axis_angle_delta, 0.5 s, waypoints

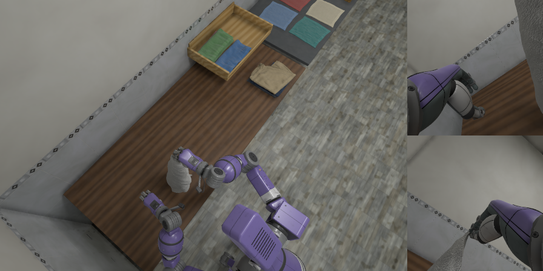R 628 -82 511, 73 1 -68, 68 2 73, 0, tips 15 44 123, 23 49 125, 7 48 126, -12 47 122. L 636 124 312, 41 -2 -91, -91 4 -41, 44, tips 15 -17 124, 21 -76 125, 4 -76 125, -12 -77 122. Base. Camera 312 146 1583, 24 -33 -91, -79 -61 2

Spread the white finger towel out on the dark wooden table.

right position: 0.0 0.0 0.0; rotation: 0.26 0.94 0.21 0.1; gripper: 0.0; thumb: 0.4 2.8 -1.4; index: -0.5 -2.0 -1.0; middle: -0.2 -1.0 -0.5; ring: 0.0 0.1 0.0
left gripper: 4.5; thumb: 0.0 0.1 0.0; middle: 0.0 -0.1 0.0; ring: 0.0 0.0 0.0
base: 0.0 0.0 0.0
